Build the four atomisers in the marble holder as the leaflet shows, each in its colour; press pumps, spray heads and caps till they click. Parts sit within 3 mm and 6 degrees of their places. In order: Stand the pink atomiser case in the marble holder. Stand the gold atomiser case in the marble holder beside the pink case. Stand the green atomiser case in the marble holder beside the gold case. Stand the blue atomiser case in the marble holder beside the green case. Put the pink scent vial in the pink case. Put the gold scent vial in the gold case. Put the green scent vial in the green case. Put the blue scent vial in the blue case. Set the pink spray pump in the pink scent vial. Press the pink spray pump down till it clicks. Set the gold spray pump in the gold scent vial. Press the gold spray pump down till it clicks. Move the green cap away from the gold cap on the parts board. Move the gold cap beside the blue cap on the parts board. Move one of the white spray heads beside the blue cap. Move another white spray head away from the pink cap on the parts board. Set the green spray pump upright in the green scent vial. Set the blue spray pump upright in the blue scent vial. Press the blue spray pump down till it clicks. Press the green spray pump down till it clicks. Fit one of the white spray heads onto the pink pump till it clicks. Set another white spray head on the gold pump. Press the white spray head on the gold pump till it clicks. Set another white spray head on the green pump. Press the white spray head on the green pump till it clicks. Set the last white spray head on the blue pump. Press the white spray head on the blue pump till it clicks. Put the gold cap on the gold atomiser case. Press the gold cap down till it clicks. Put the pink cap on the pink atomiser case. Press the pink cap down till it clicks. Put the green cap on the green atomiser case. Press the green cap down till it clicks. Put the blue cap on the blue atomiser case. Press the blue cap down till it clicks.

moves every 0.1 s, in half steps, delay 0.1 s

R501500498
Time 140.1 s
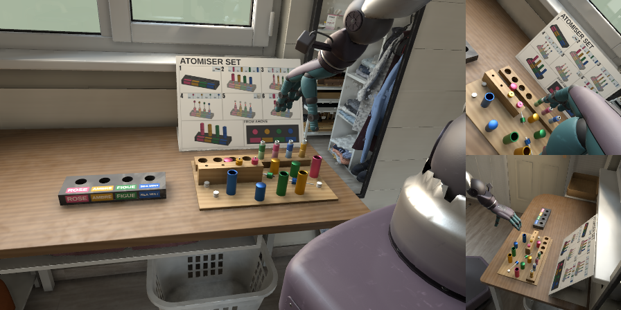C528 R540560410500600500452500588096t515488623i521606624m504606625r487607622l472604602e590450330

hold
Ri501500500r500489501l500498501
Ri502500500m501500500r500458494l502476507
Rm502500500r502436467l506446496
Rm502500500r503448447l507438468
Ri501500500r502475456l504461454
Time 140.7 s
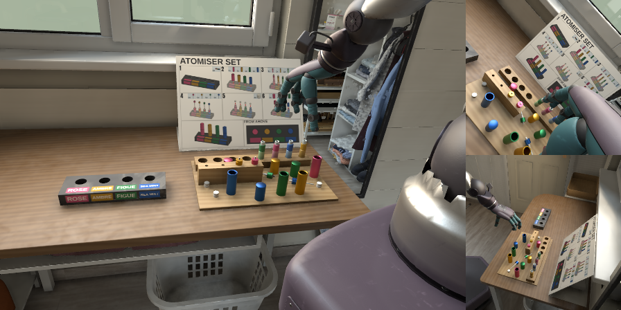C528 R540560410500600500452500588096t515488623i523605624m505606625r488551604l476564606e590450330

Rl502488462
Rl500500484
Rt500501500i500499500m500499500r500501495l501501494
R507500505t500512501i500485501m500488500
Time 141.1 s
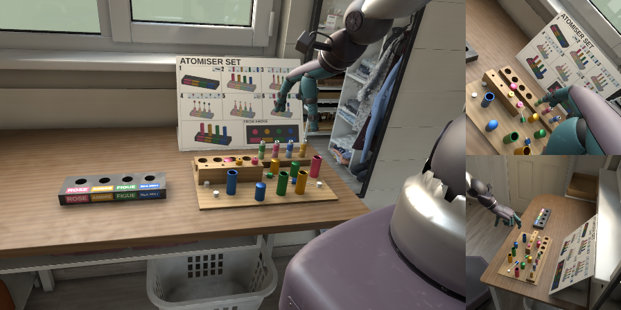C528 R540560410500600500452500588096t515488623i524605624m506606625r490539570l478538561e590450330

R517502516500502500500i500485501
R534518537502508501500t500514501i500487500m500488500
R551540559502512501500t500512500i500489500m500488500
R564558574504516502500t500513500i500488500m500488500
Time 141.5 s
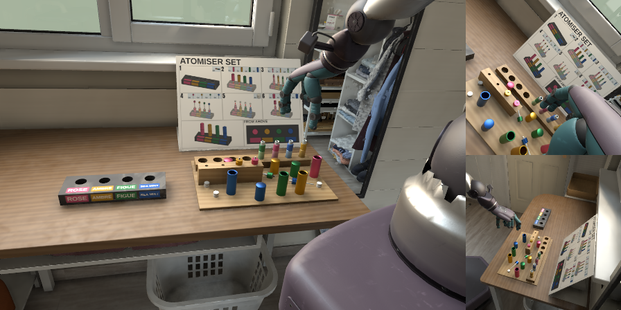C528 R544562414500600500454500589074t515502624i524589625m506593625r490540567l479539559e591452335

R572568581504518502500t500513500i500488500m500488500
R572574579504520500500t500512500i500490500m500488500
R570578579504520500500t500509500i500495500m500490500
R567582573504520500500t500502500i500497500m500495500
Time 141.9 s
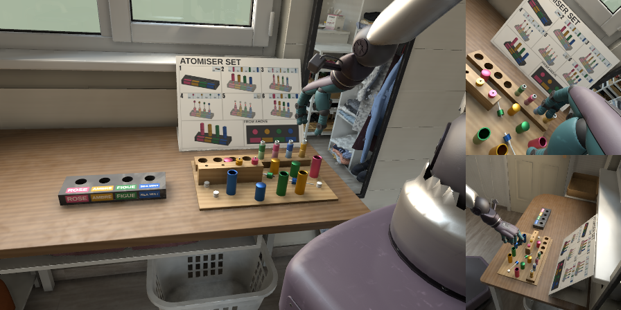C528 R556575429499600502465498594044t515517624i524575625m506578625r490540567l479539559e591460350

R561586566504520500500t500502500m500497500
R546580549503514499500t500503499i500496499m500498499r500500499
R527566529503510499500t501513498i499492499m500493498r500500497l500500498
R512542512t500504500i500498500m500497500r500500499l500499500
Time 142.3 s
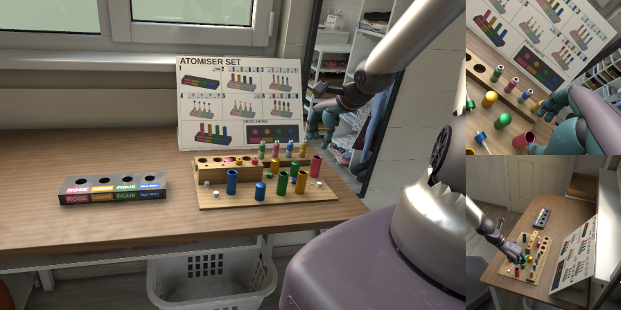C528 R566590440499600503475496597036t515521624i524572625m506573625r490540566l479539559e589469363

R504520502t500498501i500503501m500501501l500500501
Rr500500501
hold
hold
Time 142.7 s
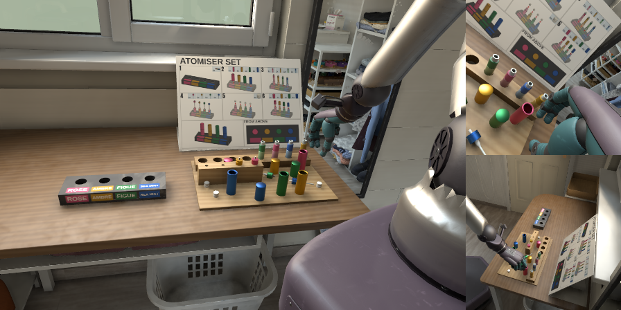C528 R567594441499600504476496597035t515522625i523573626m506572625r490540566l479539560e587470366

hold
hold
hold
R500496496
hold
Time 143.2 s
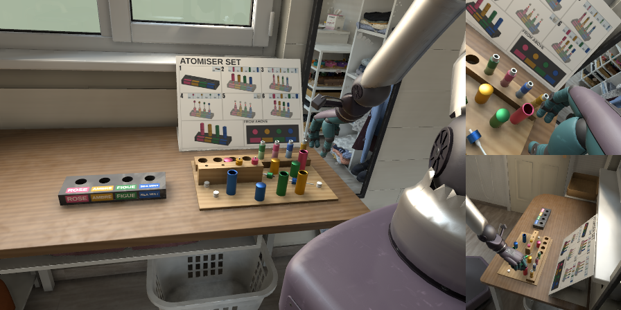C528 R567594441499600504476496597036t515521625i523573626m506572625r490540566l479539560e587470365

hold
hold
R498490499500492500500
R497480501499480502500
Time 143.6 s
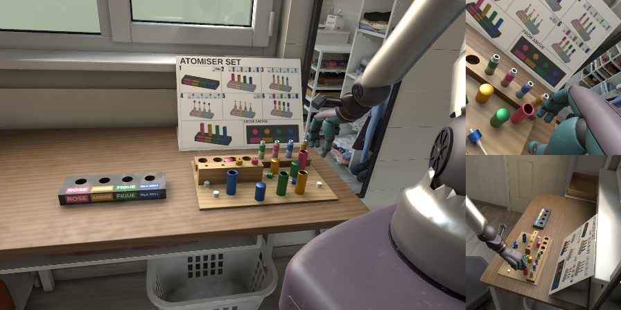C528 R566594441499600504475496597036t515521625i523573626m506572625r490540566l479539560e588470365

R496478505499466502500
R494478508500454500500
R490480513502444501500e674618467
R488482519502436501500
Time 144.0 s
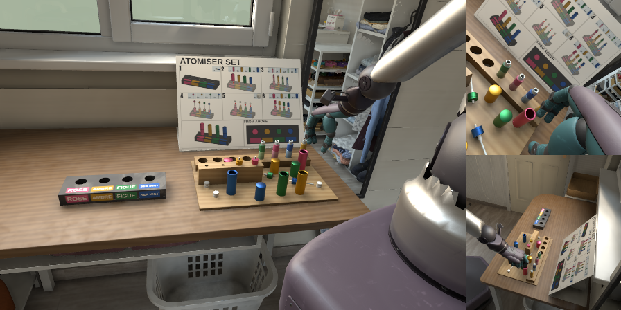C528 R565590442499600503451497587036t515521625i523573626m506572625r490540566l479539560e614482360

R485486520501432503500
R483490519501430503500
R482496516501428503500
R482500516502428501500
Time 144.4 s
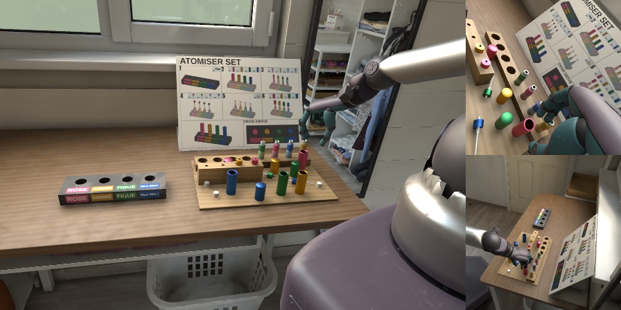C528 R563589446497600502419496559036t515521625i523573626m506572625r490540566l479539560e631509359

R482508516502430501500
R483514514500432500500
R487520510500444500500
R492522503500460500500
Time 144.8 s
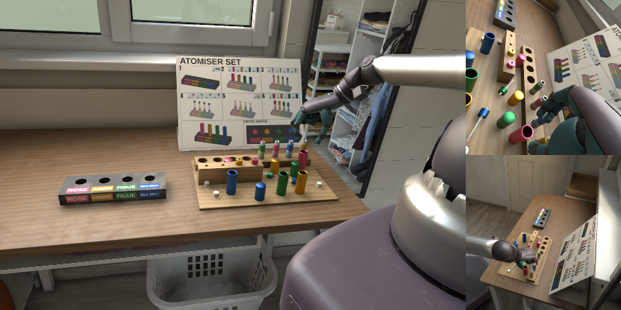C528 R560591449496600501402496521036t515521625i523573626m506572625r490540566l479539560e626523368

R496518498500478500500
R497510497500490500500
R499502497
hold
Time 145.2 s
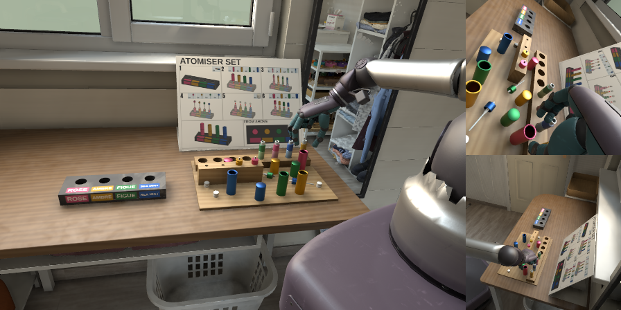C528 R559594449495600500401495511036t515521625i523573626m506572625r490540566l479539560e624526370

hold
R497510497
R493524497e499522502
R493538497
R494542498
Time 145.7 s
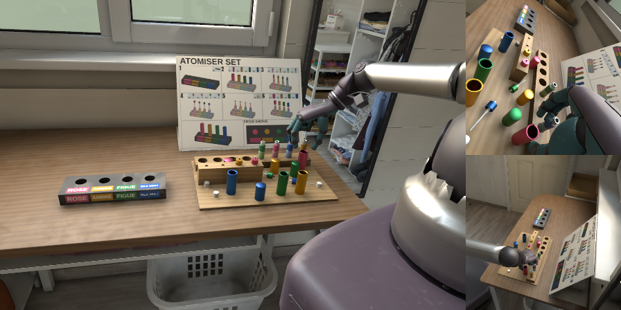C528 R559597449495600500401495511036t515521625i523573626m506572625r490540566l479539560e624529371

R499538497
R499526497
R499514497
hold
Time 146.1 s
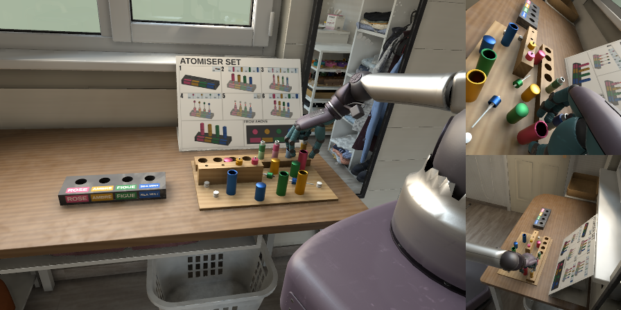C528 R558603449495600500401495511036t515521625i523573626m506572625r490540566l479539560e624532371

hold
hold
Rt500508500i500493500m500494500
Rt500504500i500497500m500498500
Rt500510498i500495499m500496499r500501499l500500499
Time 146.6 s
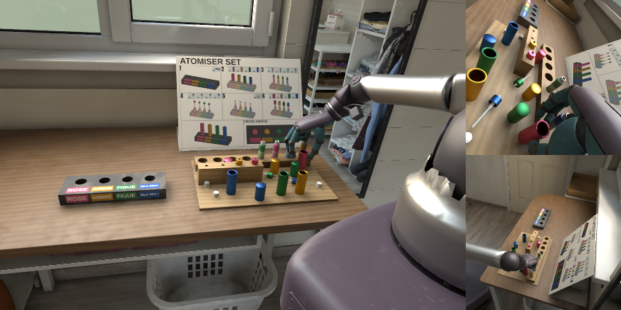C528 R558604449496600500401495511028t515526625i523569626m506569626r490540566l479539560e624532371

Rt500506500i500494500m500495500r500501500l501500500
Rt500504500
Rt500497500i500498500m500496500r500500501
Rt500501500i500499500m500498500
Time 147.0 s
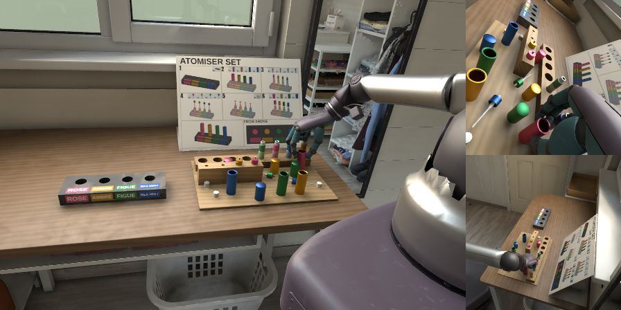C528 R558603449496600500401495511021t515529625i524565626m506564625r490541566l479539560e624532371

Rt501510498i500495499m500497499r500500499l500500499
Rt502517495i499491497m500494497r500500497l500500497
Rt502520493i498488496m500492496
R501494498t502518494i498487496r500500497
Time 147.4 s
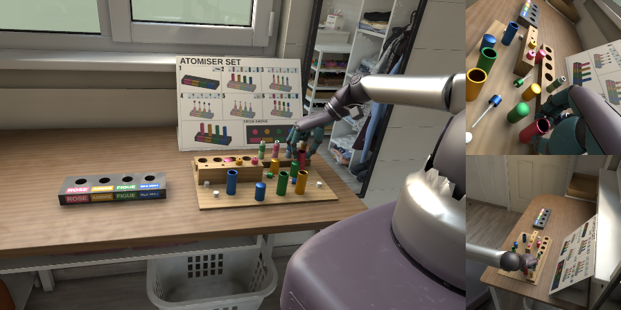C528 R558604449496600500401496511016t515532624i524565626m506562624r490540564l479539557e624532371

R501476498t502512497i498489497m500496499r500500497l501500498
R497452497l501501498
R482426492500504500500r500500497l501500498
R460414487500508500500i499491497r500500497l500500498
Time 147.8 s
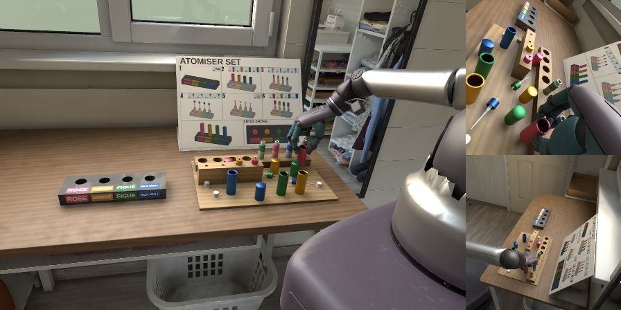C528 R558597449496600501401496512016t514531624i524564626m506561624r490540561l479540555e624527370

R424422478500512500500e493440501
R397442471500514500500t503514496m500497499r500501497l500500498e483446508
R380462465500516500500e474450515
R376474464500518500500e462448523
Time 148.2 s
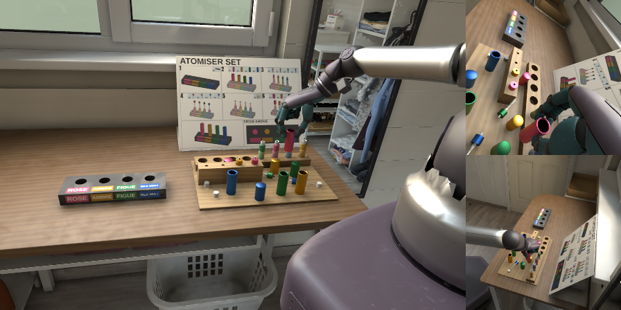C528 R542585444496600501402496520016t514531624i525564625m506561624r490541557l479540553e622517372

R374482463500520500500r499501499l500501499e452442525
R374486463500520500500e442438527
R374488463502522501500e429430528
R374490463502522501500r500502499l500501499e414424528
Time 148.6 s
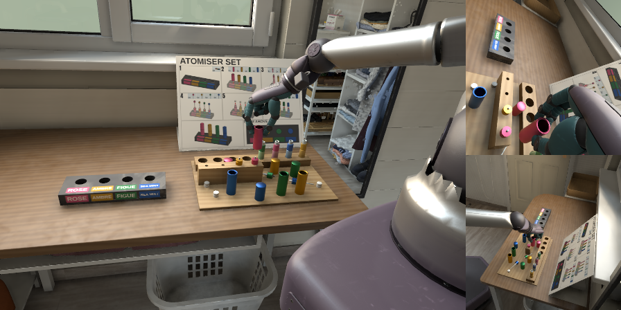C528 R519583438496600501405496532016t514531624i525564625m506561624r490541557l478541552e611506377

R374492463502522501500t503515495i498490497
R374494463499524502500t504517495i498489497m500496499
R374496463499524502500t504518494i497488497m500495498
R374498463500524500500t504519493i497487496m500494497
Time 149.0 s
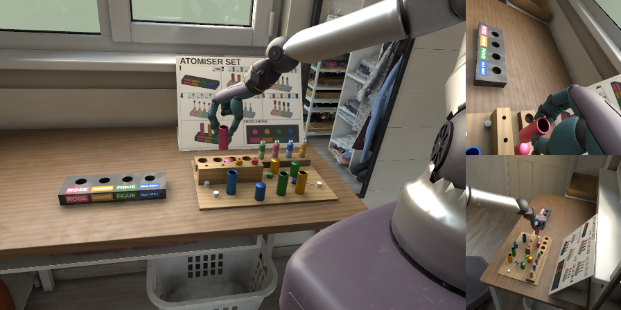C528 R496582432496600501411496546016t515532624i524565626m506561625r490543556l478542551e590490380

R374500465500524500500
R374500465502524501500t503518494
R375502465502524501500
R374502465502524501500e317458444
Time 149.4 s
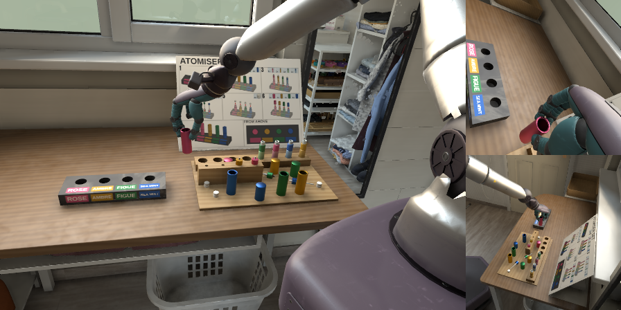C528 R473583426497600502419496558016t515532624i524565626m506561624r490543556l478542551e558476376

R374502465502522501500
R374504465502522501500
R374506465502522501500
R374510463500522500500
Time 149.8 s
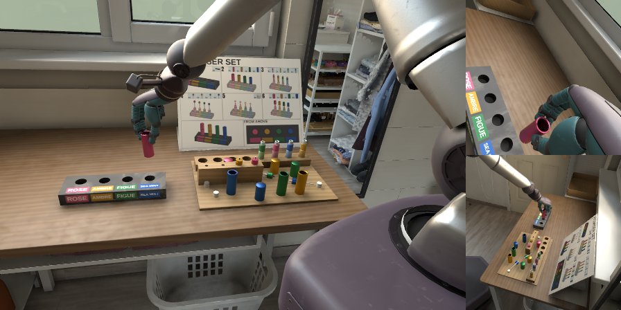C528 R450584420497600503428496569016t515532624i524565626m506561624r490543556l478542551e529474365

R376514464500520500500
R378518464500518500500m500495499
R382524466502518501500t502516495i498488496m500497499
R394528469502516501500t502514496m500498500
